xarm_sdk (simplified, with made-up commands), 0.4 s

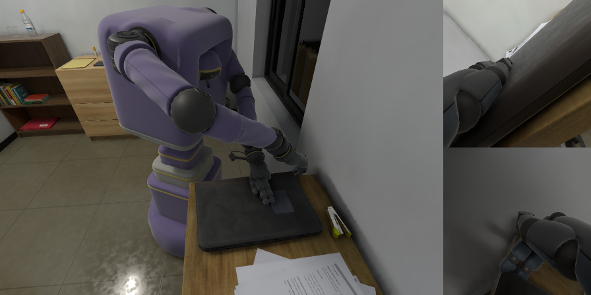R 568 -147 18, 4 5 -100, 92 39 6, 0, tips 44 84 67, 26 41 107, 7 41 107. L 471 -252 -25, 24 -37 -90, -51 74 -44, 24, tips 46 -90 63, 26 -130 85, 7 -130 85. Camera 551 -751 569, -31 73 -61, 93 38 -3
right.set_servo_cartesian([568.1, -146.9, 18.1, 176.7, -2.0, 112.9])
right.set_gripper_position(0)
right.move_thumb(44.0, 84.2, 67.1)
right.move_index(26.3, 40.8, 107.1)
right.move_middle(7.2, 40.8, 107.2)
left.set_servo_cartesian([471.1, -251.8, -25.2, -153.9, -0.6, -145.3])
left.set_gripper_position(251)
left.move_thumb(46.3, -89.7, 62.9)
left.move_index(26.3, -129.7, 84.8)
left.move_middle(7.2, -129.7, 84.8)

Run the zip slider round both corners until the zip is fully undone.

right.set_servo_cartesian([568.3, -148.0, 17.5, 176.8, -2.1, 113.0])
right.move_thumb(43.8, 84.2, 67.1)
right.move_index(26.3, 39.5, 106.1)
right.move_middle(7.2, 36.0, 105.0)
left.set_servo_cartesian([471.4, -252.8, -26.0, -154.0, -0.6, -145.3])
left.set_gripper_position(68)
left.move_thumb(47.4, -89.3, 64.2)
left.move_index(26.3, -121.5, 93.6)
left.move_middle(7.2, -121.5, 93.7)
